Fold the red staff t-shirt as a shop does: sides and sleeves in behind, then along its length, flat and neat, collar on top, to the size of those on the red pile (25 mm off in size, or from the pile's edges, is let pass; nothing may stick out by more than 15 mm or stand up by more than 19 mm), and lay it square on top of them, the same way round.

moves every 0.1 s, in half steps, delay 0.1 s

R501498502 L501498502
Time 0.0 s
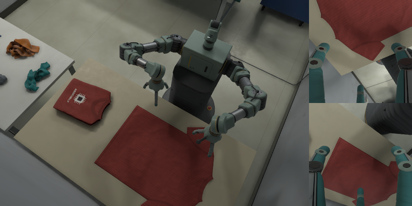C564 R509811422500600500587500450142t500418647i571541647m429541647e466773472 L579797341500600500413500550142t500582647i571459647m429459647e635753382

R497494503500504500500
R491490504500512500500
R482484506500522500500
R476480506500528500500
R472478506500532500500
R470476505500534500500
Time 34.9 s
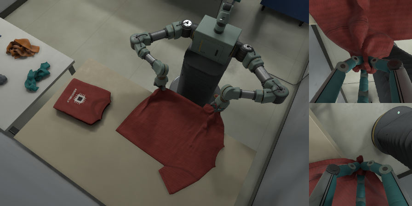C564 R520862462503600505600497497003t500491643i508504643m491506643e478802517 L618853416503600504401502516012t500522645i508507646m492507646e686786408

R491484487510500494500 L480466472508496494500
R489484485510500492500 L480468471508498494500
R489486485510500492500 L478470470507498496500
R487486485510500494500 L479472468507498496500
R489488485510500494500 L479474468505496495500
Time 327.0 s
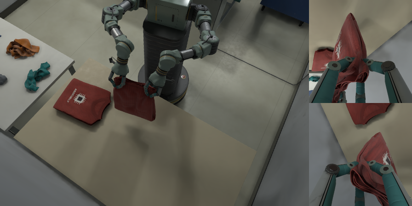C564 R447781417476586455593533513006t500488644i510507645m490503644e436739509 L495781403463584460565493425006t500511644i512494646m492495644e576743464

B516431518
B515433517
B514437517
B513440516
B513444515
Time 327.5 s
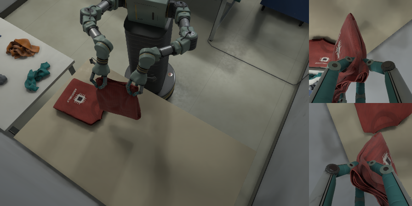C564 R425782416478586454593533518006t500488644i510507645m490503644e412739507 L473781405465584458569493428006t500511644i512494646m492495644e554743470

B512447514
B511451513
B509456512
B508461510
B508466509
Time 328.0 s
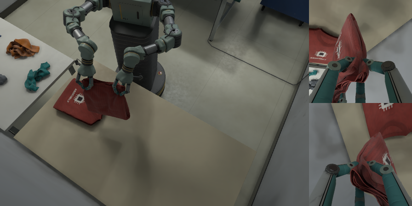C564 R407782414481586453592533523006t500488644i510507645m490503644e388739504 L456781405467584456573493432006t500511644i512494646m492495644e533743474

B507470508
B505475507
B504481505
B503487503
B502492502
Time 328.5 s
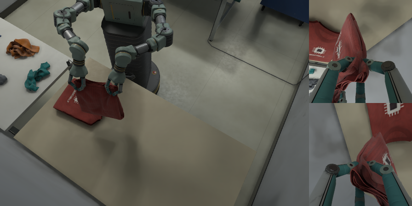C564 R397781412482586452591533525006t500488644i509507645m490503644e375739502 L446781405469584456574493433006t500511644i512494646m492495644e520743476

hold
hold
B500499500
B500497501
B501496501
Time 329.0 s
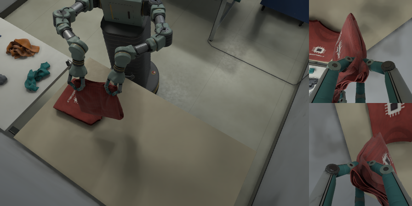C564 R398781412481586452591534525006t500488644i509507645m490503644e373739502 L447781405468584456575493434006t500511644i512494646m492495644e519743476

B501495501
B501495501
B501494502
B502493502
B502492502
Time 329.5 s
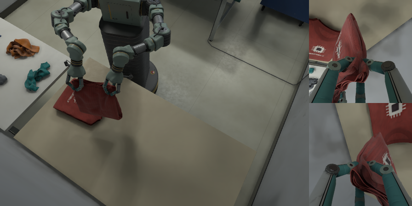C564 R395781412482586452591533525006t500488644i509507645m490503644e371739501 L444781405469584455575493434006t500511644i512494646m492495644e516743476

B502492502
B502491502
B502490503
B502490503
B502490503
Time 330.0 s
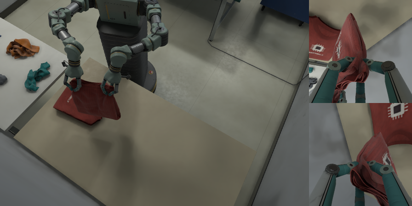C564 R392781411482586452591533526006t500488644i509507645m490503644e367739501 L441781405469584455575493435006t500511644i512494646m492495644e513743477

L501496504 B502489502
B502489503
B502489503
B503489503
B503488503
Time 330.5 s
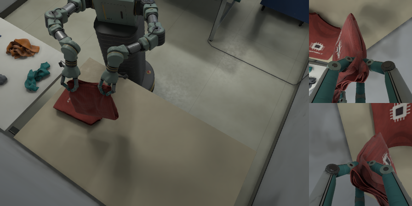C564 R388781411483586452590533527006t500488644i509507645m490503644e363739500 L437781405469584455576493435006t500511644i512494646m492495644e509743477

B502488503
B502489503
B502490503
B502490503
B502490503
